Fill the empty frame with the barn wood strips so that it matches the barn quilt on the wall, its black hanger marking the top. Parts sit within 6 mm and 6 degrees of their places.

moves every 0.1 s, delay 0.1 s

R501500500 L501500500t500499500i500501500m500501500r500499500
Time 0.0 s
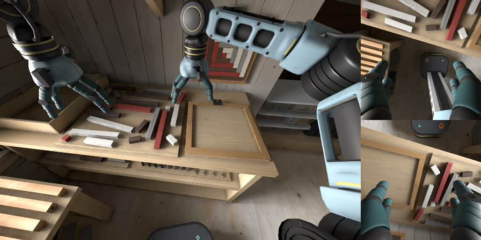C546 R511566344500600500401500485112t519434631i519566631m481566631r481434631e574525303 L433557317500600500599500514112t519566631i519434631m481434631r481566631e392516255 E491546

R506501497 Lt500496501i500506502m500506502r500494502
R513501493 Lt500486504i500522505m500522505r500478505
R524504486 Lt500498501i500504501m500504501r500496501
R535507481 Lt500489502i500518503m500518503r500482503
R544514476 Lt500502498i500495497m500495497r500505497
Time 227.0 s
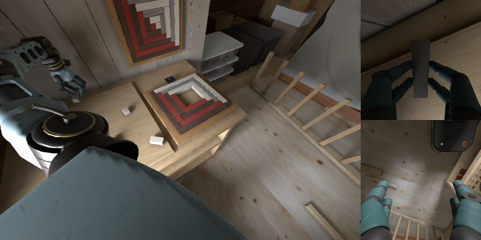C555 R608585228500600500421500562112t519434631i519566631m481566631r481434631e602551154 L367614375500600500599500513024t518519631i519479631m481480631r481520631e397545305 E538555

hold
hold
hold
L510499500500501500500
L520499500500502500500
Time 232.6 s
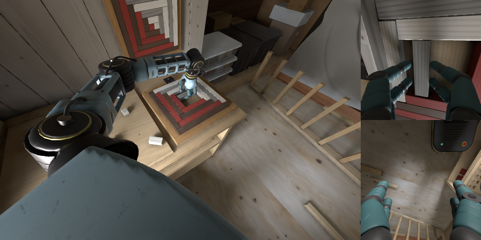C555 R608585228500600500421500562112t519434631i519566631m481566631r481434631e601551154 L509626386487597520552524418033t518524631i519475631m481475631r481524631e449564338 E538555

L491498512t500501500
L491499513
L492499510501500501500
L494500507
hold
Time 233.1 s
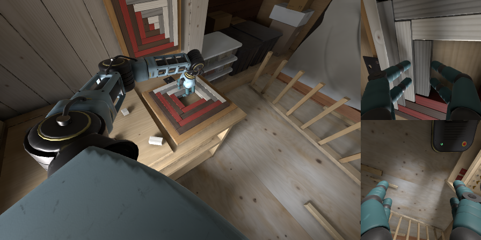C555 R608585228500600500421500562112t519434631i519566631m481566631r481434631e601551154 L506625390482595527551532420035t518525631i519474631m481474631r481526631e449564338 E538555

hold
hold
L500498498
L501496496
L501488496
L498481497499500499500
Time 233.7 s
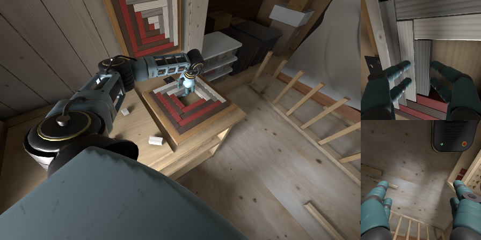C555 R608585228500600500421500562112t519434631i519566631m481566631r481434631e601551154 L506624390482594527551533420035t518525631i519474631m481474631r481526631e449563338 E538555

L487476494496497497500
L474477491493493495500t500503500i500498500m500497500r500502500
L460483486491488493500
L452489484490484492500m500498500
L448495482490481492500
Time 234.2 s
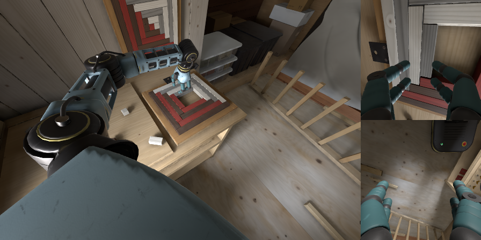C555 R608585228500600500421500562112t519434631i519566631m481566631r481434631e601551154 L497617387486597519559524423039t518528631i519473631m481472631r481527631e441561338 E538555

L447498481490480491500
L446499480490479491500
L445500480491479490500
L444499479493479491500
L442500478495478493500
